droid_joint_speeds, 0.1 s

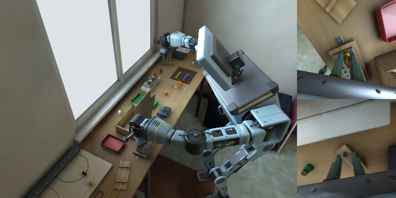R joints 107 93 -95 40 105 -78 -13, 234 -851 832, 0 -1 -100, -66 -75 0, 25. L joints 115 2 -90 47 86 -88 57, 636 35 841, -1 1 -100, 20 -98 -1, 18. Torso joints 366. Base. Camera 756 835 1941, -16 -73 -67, -97 22 -1

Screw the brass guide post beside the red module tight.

[0.00, 0.00, -0.01, -0.01, 0.01, 0.00, -0.01, 0.77, -0.03, -0.07, 0.08, -0.14, -0.06, -0.10, -2.17, 1.00, 0.001, 0.000, 0.000, 0.00]
